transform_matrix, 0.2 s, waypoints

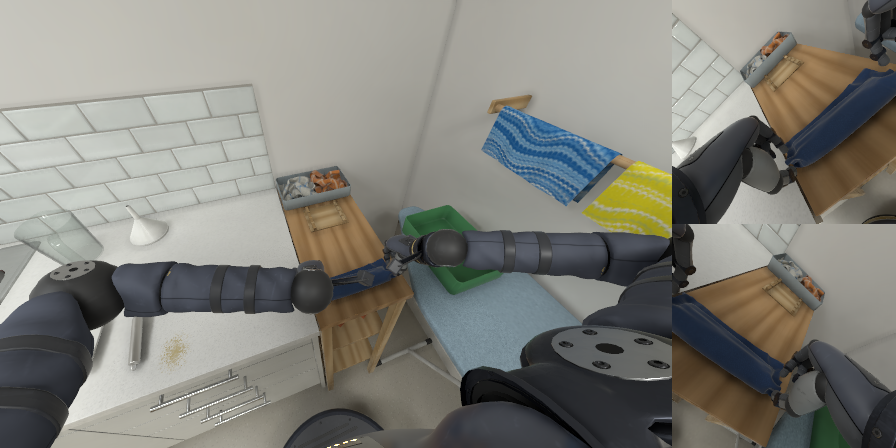R 421 -302 961, 0 0 -100, 100 7 0, 12, tips 15 28 124, 15 66 125, 6 44 74, -10 40 66, -21 39 60. L 422 -87 961, 0 0 -100, -99 14 0, 12, tips 15 -28 124, 15 -66 125, 7 -43 74, -10 -41 66, -21 -39 59. Base. Head -20 46. Camera 126 -28 1511, 66 -24 -72, -34 -94 0
right matrix: -0.066 0.998 0.000 0.421 0.998 0.066 0.000 -0.302 0.000 0.000 -1.000 0.961; gripper: 0.012; thumb: 0.015 0.028 0.124; index: 0.015 0.066 0.125; middle: 0.006 0.044 0.074; ring: -0.010 0.040 0.066; little: -0.021 0.039 0.060
left matrix: -0.144 -0.990 -0.004 0.422 -0.990 0.144 -0.002 -0.087 0.003 0.003 -1.000 0.961; gripper: 0.012; thumb: 0.015 -0.028 0.124; index: 0.015 -0.066 0.125; middle: 0.007 -0.043 0.074; ring: -0.010 -0.041 0.066; little: -0.021 -0.039 0.059
base: 0.000 0.000 0.000
head: -0.350 0.797

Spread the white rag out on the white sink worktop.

right matrix: -0.066 0.998 -0.001 0.421 0.998 0.066 0.000 -0.304 0.000 -0.001 -1.000 0.978; index: 0.015 0.067 0.125
left matrix: -0.144 -0.990 -0.005 0.422 -0.990 0.144 -0.001 -0.085 0.002 0.004 -1.000 0.978; ring: -0.010 -0.040 0.066
